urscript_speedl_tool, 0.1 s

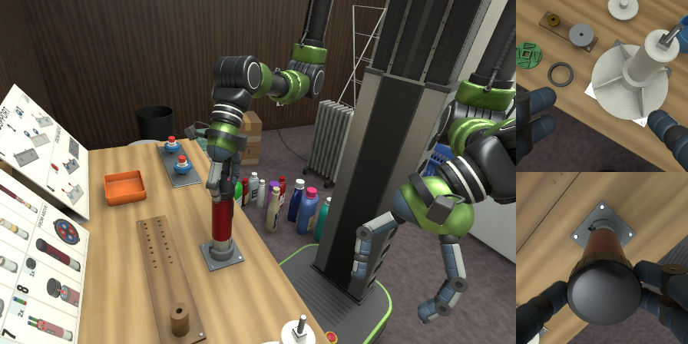R -46 368 520, 0 100 0, 27 0 96, 46, tips 0 -32 145, 12 32 146, -12 32 147. L 203 314 246, -33 85 -41, -78 0 62, 69, tips 0 44 146, 12 -43 147, -12 -43 147. Base. Camera 573, 4 52 85, 100 -8 0

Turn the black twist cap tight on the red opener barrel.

speedl(in_tool([0.000, 0.000, 0.000, 0.00, 0.00, 0.00]), a=5) # right
rq_move(154) # right
set_thumb([0.000, -0.016, 0.000]) # right
set_index([0.000, 0.014, 0.000]) # right
set_middle([0.000, 0.015, 0.000]) # right
speedl(in_tool([0.000, 0.000, 0.000, 0.00, 0.00, 0.00]), a=5) # left
rq_move(114) # left
set_thumb([0.000, 0.000, 0.000]) # left
set_index([0.000, 0.000, 0.000]) # left
set_middle([0.000, 0.000, 0.000]) # left
set_base([0.000, 0.000, 0.00])
